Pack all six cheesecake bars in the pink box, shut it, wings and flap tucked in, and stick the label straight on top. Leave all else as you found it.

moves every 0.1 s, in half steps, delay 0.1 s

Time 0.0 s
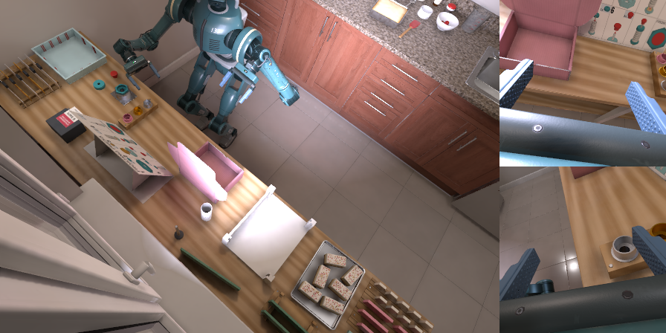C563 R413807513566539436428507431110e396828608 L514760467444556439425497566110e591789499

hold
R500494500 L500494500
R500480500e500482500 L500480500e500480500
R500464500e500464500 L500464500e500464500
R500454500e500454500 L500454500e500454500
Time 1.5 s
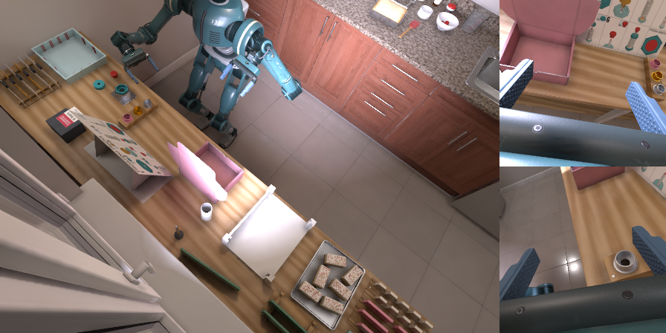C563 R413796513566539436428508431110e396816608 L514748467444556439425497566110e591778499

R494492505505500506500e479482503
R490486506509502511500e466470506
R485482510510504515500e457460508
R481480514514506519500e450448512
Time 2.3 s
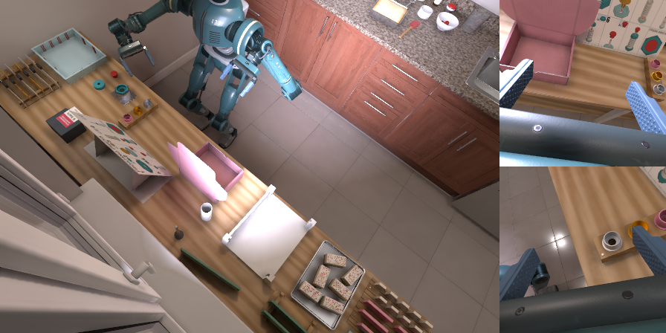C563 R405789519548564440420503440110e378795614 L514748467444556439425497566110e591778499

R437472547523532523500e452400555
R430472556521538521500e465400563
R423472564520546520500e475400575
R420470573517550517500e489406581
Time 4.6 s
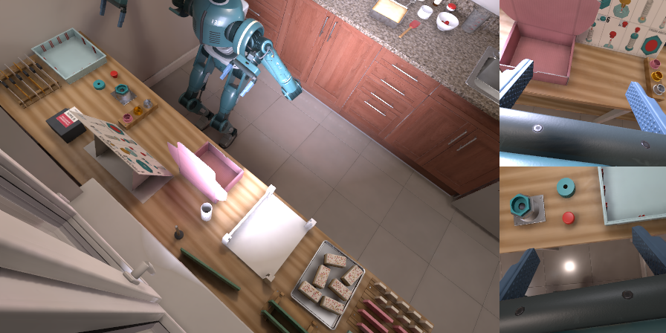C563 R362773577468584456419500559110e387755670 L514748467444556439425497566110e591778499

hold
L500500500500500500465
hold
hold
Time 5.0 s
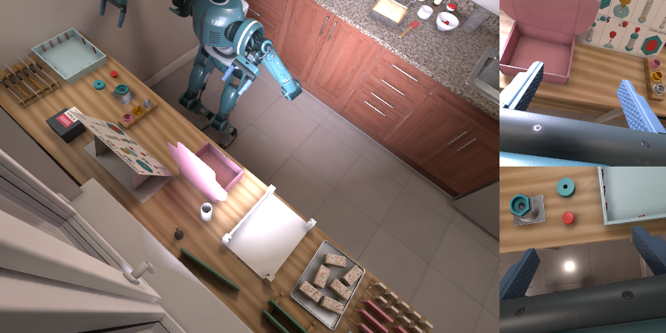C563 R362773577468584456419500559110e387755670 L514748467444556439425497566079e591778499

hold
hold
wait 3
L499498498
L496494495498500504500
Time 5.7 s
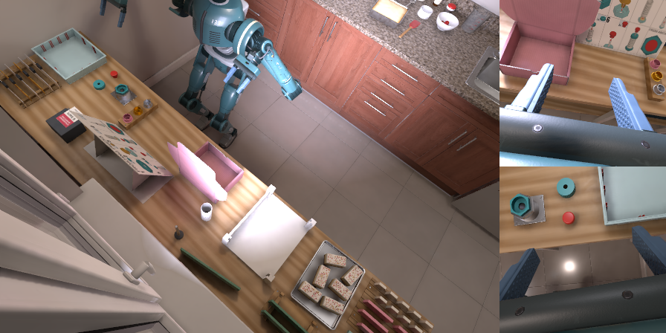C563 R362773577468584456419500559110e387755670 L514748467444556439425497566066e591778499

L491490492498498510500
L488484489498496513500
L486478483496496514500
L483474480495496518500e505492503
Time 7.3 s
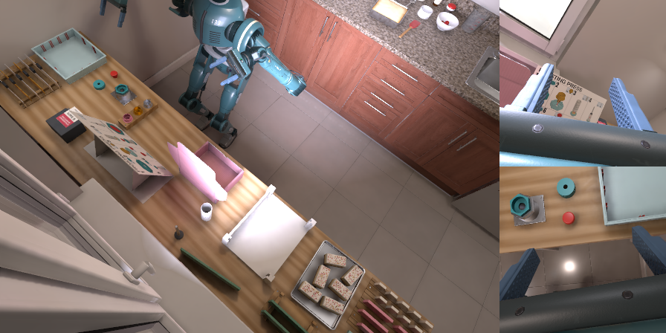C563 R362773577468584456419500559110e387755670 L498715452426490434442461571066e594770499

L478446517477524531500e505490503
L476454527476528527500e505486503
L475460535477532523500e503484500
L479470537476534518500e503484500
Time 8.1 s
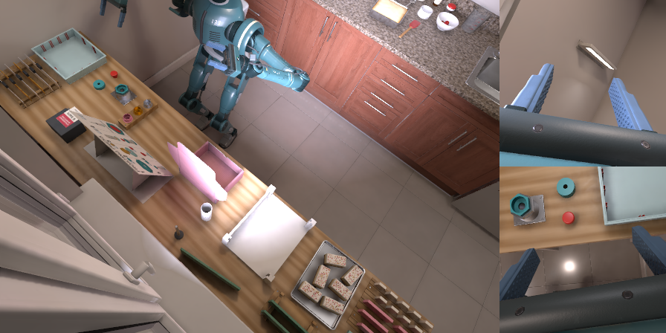C563 R362773577468584456419500559110e387755670 L491697460415450481487484598066e596760500

L532510445464492471500e508464509
L544526432470486463500e511466509
Re496508498 L556538424479482457500e512468516
L571552417486476454500e516466521
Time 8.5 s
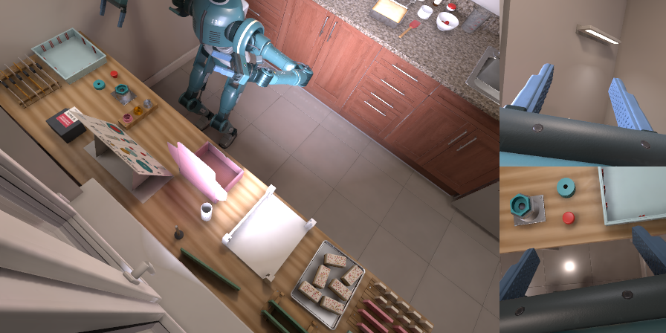C563 R362773577468584456419500559110e387755670 L497699450408463487482508598066e598754502

L590562411493472450500e517474522
L611570405503468449500e515480524
L631582407512464450500e517480528
L646584418519460452500e517488528
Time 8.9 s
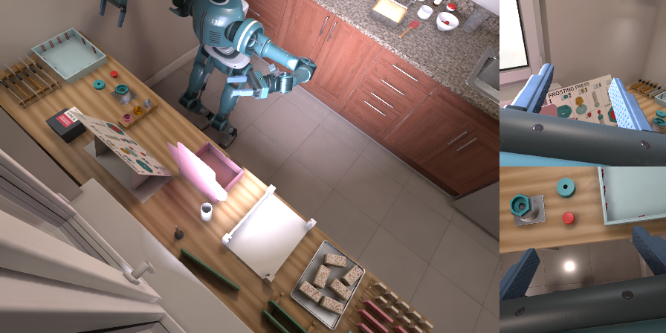C563 R362773577468584456419500559110e388754670 L516711432405496470469522593066e601749506

L663584431524458458500e517492528
L675584445530454461500e515494527
L681586461533452465500e515496529
L683584478535452470500e514498525
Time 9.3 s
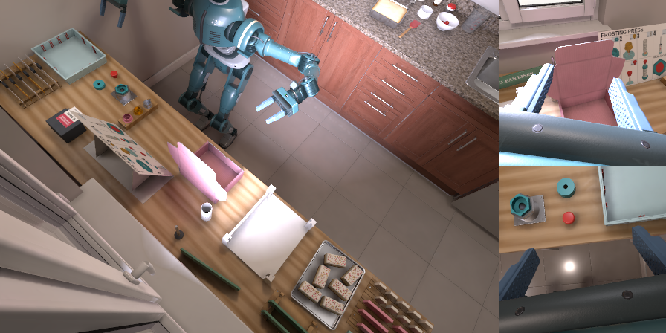C563 R362773577468584456419500559110e388754670 L555732415426535443446518582066e605747514

L677580496536454474500e512502526
L668576513535456480500e511504522
L654572524535456485500e511506525
L635564533532460488500e510504521
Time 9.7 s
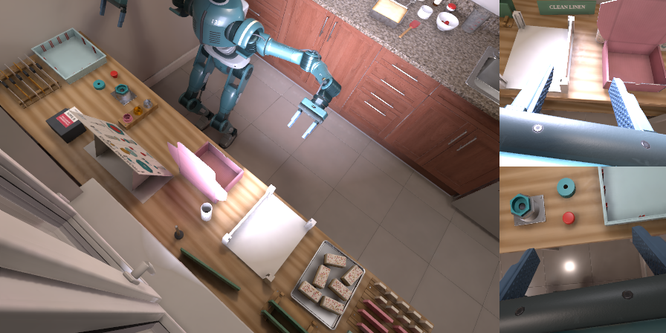C563 R362773577468584456419500559110e388754670 L588747415450558436426510566066e607747517

L619558539530464489500e508504515
L601550539527470492500e503508513
L583542537522474494500e505506512
L566534533517478495500e505506512
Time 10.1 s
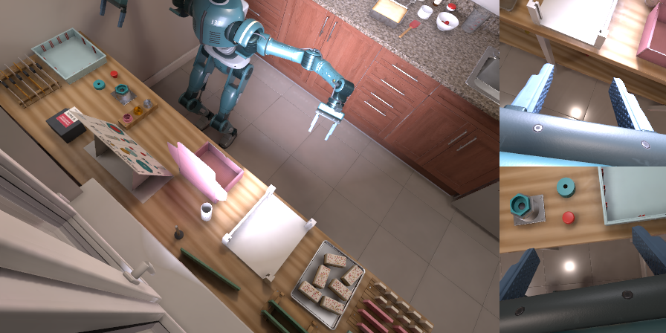C563 R362773577468584456419500559110e387755670 L616761424473576441410502544066e609749522

L548526527513484497500e505500506
L530518519509490498500e502504506
L515508508504496499500
hold
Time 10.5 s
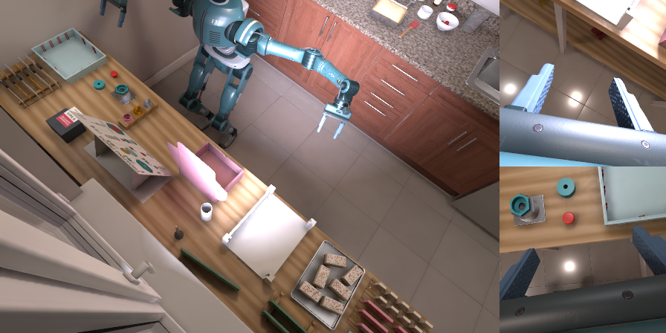C563 R362773577468584456419500559110e387755670 L625766429480582446406500534066e610750523

hold
hold
hold
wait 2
B500502499
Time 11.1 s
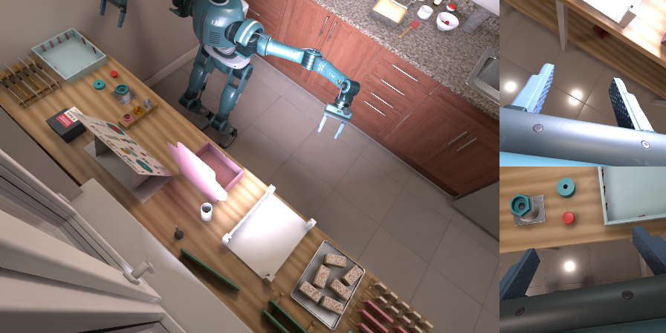C563 R362773577468584456419500559110e387755670 L625766429480582446406500534066e610750523

B500504499
B501507498
B501509497
B501511496
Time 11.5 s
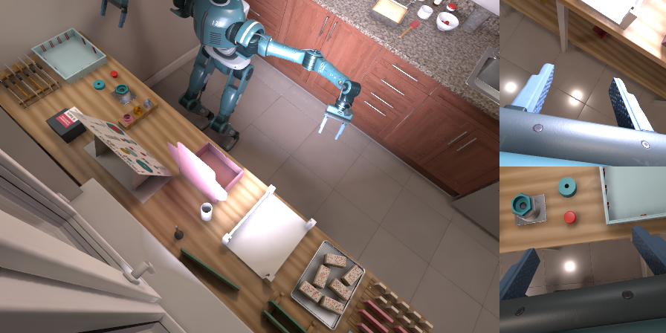C563 R364773576468584456419500559110e390755669 L626766427480582446406500535066e611750520

B501513496
B502515496
B502518495
B502520494
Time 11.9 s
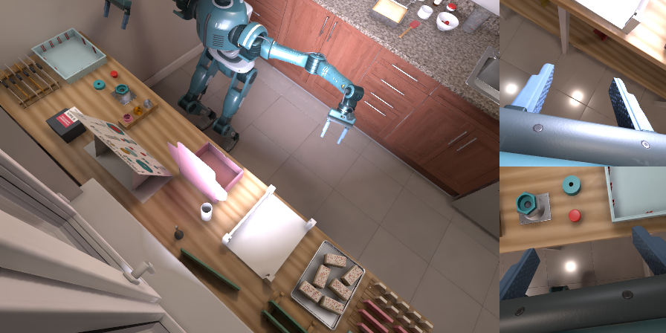C563 R368773574468584456420500560110e394755667 L628766422479582446407500536066e614750516

B502522493
B503524492
B503525492
B503527492
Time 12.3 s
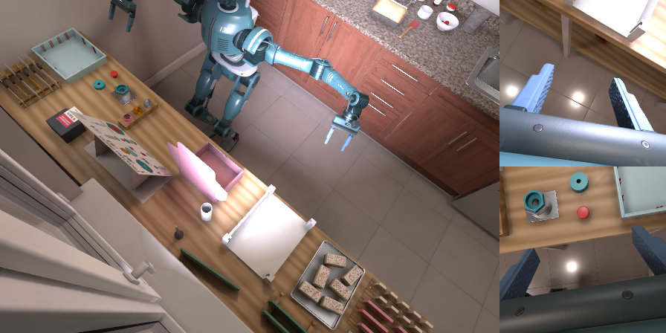C563 R376773570466584457421500562110e404755662 L632766411478582447408500538066e620750505

B503529491
B504531490
B504532490
B504533490
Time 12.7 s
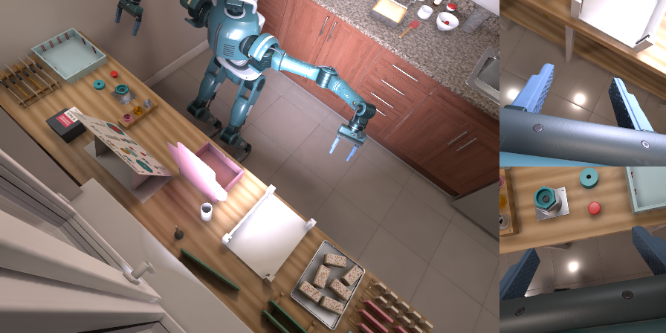C563 R384773564465584458423500564110e416755656 L637766399477582447409500541066e627750493

B504535489
B504537488
B504537488
B504538488
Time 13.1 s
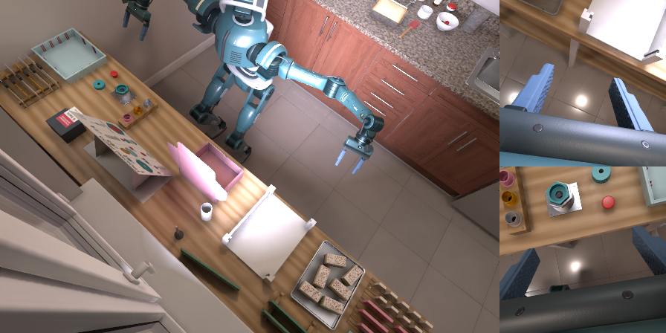C563 R395773558464584459425500567110e429755648 L641766384475582448410500544066e635750479

B504539488
B505540488
B505541487
B505541487
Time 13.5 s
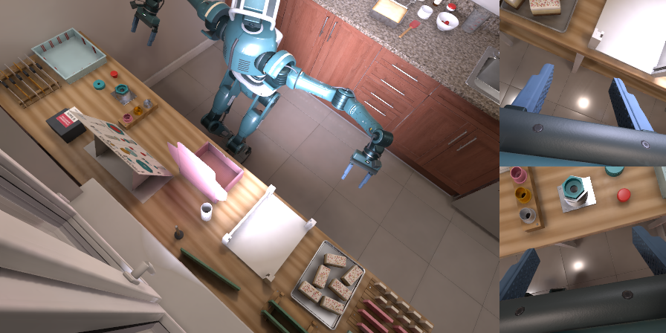C563 R404773551463584460427500569110e440755641 L645766370473582449412500547066e641750467

B505542487
B505542487
B505542487
B504542487
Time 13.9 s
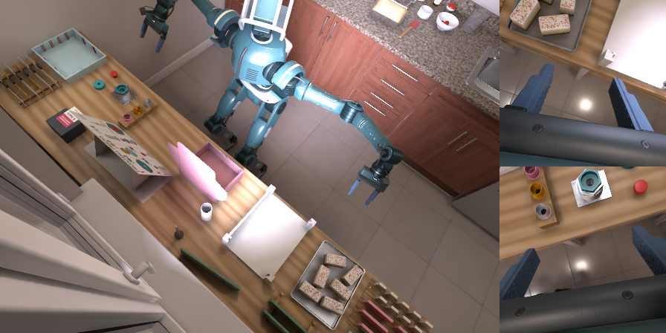C563 R416773543461584462430500572110e454755632 L649766352471582450413500550066e649750449

B504541487
B505541487
B505541487
B505540488
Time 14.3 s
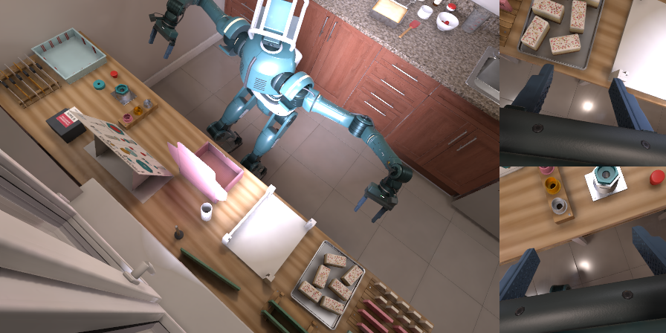C563 R427773534460584463433500574110e469755621 L653766334469582451415500553066e656750431

B504540488
B504539488
B504538488
B505537488
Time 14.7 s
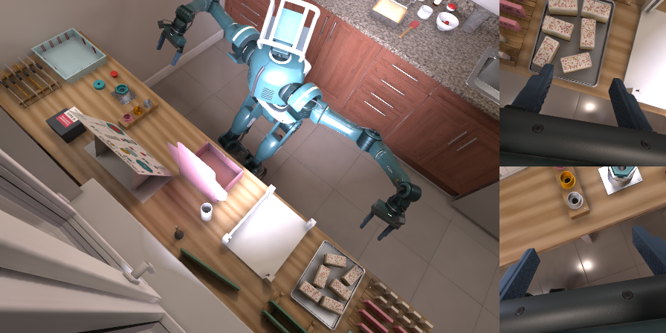C563 R437773525458584465436500577110e482755611 L656766318468582452417500556066e663750414

B504536489
B504534489
B504533490
B504532490
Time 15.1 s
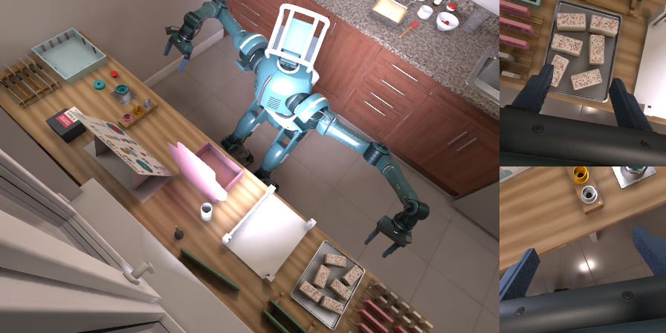C563 R446773517457584466438500579110e494755601 L658766302466582454419500559066e668750399

B503530491
B503528491
B503527492
B503525492
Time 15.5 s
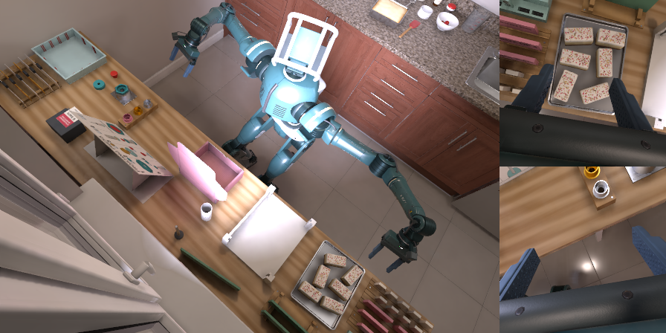C563 R453773510456584467440500580110e504755592 L659766290465582454421500561066e672750385

B502523493
B502520493
B502519494
B502516495
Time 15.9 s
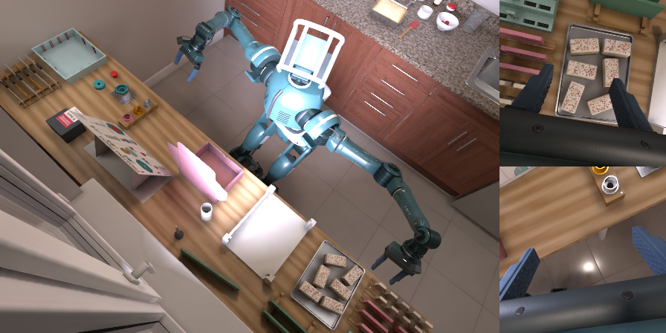C563 R458773505456584468442500582110e511755586 L660766280464582455422500563066e675750375

B502514496
B501512496
B501510497
B501508498
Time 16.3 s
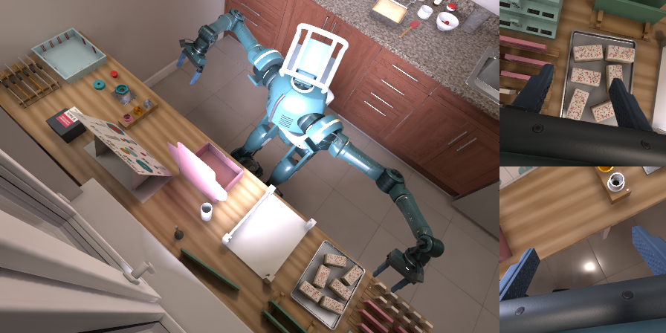C563 R461773501455584469443500582110e515755581 L660766274463582456423500564066e676750368

B501505499
B500503499
hold
hold
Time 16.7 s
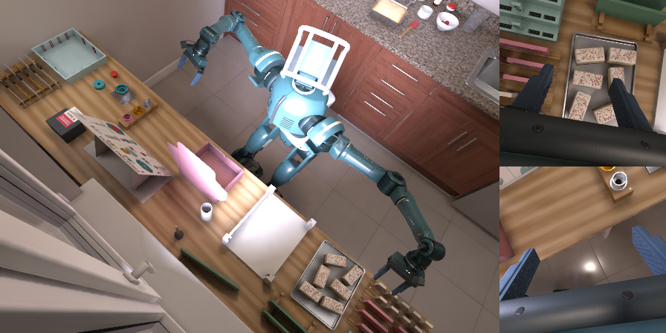C563 R462773500455584469443500582110e517755579 L660766272463582456423500564066e677750366

hold
hold
L495512510500510500500
L489526521500520500500
L484538527500528500500
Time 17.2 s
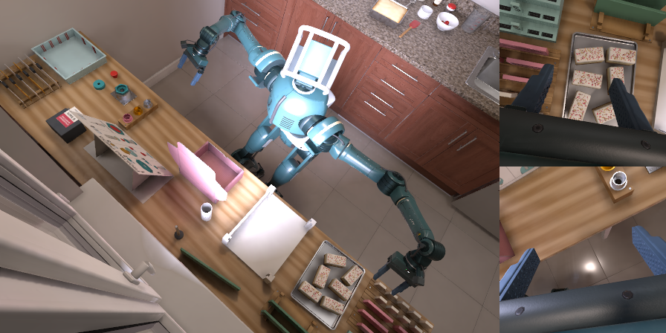C563 R462773500455584469443500582110e517755579 L659768274461582458426500568066e678750367

L481546533502534499500
L479548537502538499500
L479548537500538500500
L479548537500538500500
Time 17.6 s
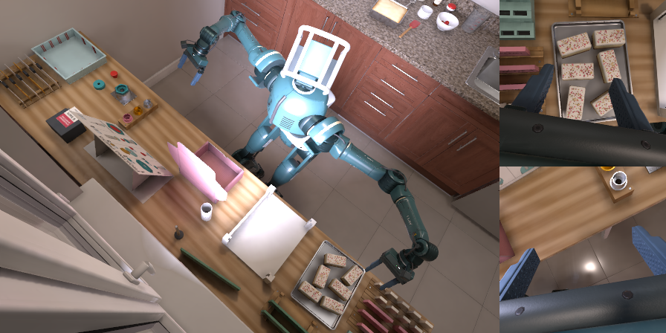C563 R462773500455584469443500582110e517755579 L656776280453582467443500582066e680752370

L480550538502538499500
L480550538502538499500
L480548538502538499500
L482548537503538500500e502518499
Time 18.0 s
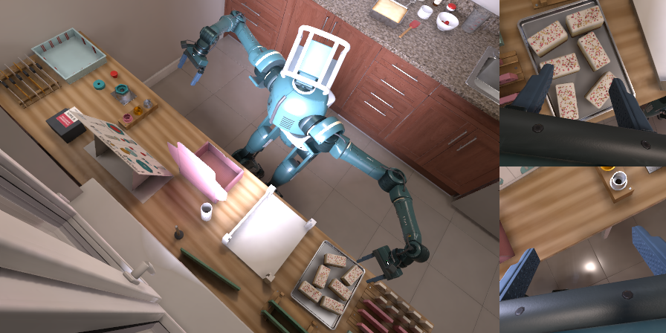C563 R462773500455584469443500582110e517755579 L651787287447582481467501594066e682755372

L482548537503538500500
L482548537500538500500
L482550540500538500500
L483548539502536499500
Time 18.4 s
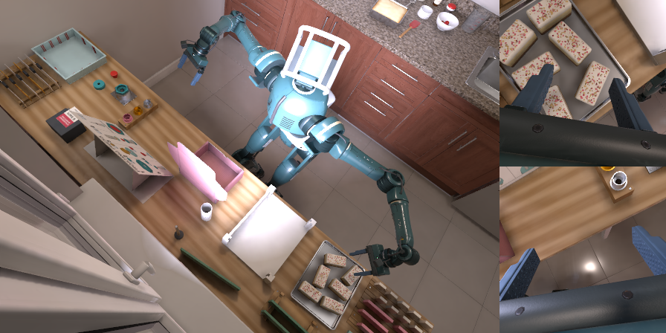C563 R462773500455584469443500582110e517755579 L647797295444582497495500600066e682757372

L483546536502536499500
L485538529502530499500
L492528521500522500500
L496514511
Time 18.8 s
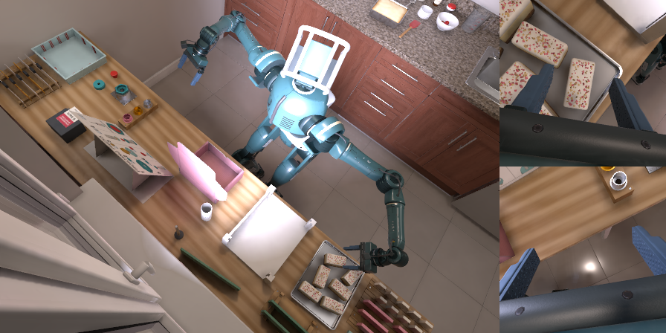C563 R462773500455584469443500582110e517755579 L644806303445583511520500598066e682758371

hold
hold
L500500500
L500506500
L502530499500494500500
